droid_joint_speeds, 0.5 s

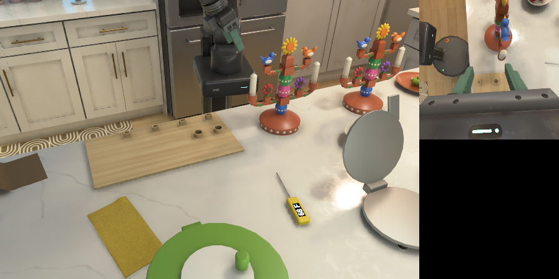R joints 15 35 47 26 109 69, 578 -101 1217, -11 46 -88, 98 21 -1, 58. Torso joints 488. Base. Camera 1571 -359 1613, -79 15 -59, 18 98 0

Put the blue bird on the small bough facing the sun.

[0.02, -0.01, 0.01, -0.01, 0.00, -0.02, 0.36, 0.000, 0.000, 0.000, 0.000]
